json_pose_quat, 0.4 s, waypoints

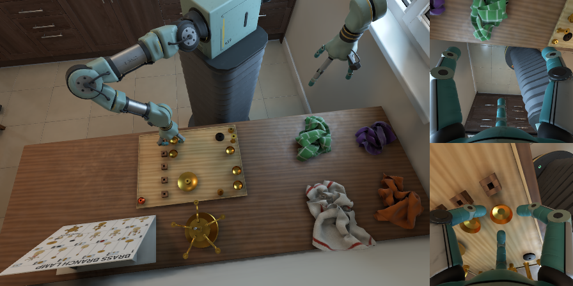R 144 -443 55, 0 0 -100, 2 100 0, 58, tips 0 -37 138, 32 19 138, -32 18 138. L 471 113 397, 0 0 -100, 0 -100 0, 142, tips 0 82 147, 71 -41 147, -71 -41 147. Base. Camera 623 -553 1010, -31 25 -92, 66 75 -2
{"right": {"position": [0.144, -0.443, 0.055], "rotation": [0.001, 0.011, 1.000, -0.001], "gripper": 0.058, "thumb": [0.000, -0.037, 0.138], "index": [0.032, 0.019, 0.138], "middle": [-0.032, 0.018, 0.138]}, "left": {"position": [0.471, 0.113, 0.397], "rotation": [0.001, -1.000, -0.001, 0.001], "gripper": 0.142, "thumb": [0.000, 0.082, 0.147], "index": [0.071, -0.041, 0.147], "middle": [-0.071, -0.041, 0.147]}, "base": [0.000, 0.000, 0.000]}

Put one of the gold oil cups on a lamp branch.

{"right": {"position": [0.144, -0.443, 0.025], "gripper": 0.059, "index": [0.033, 0.019, 0.138]}, "left": {"position": [0.471, 0.112, 0.396], "rotation": [0.000, -1.000, -0.001, 0.000]}}
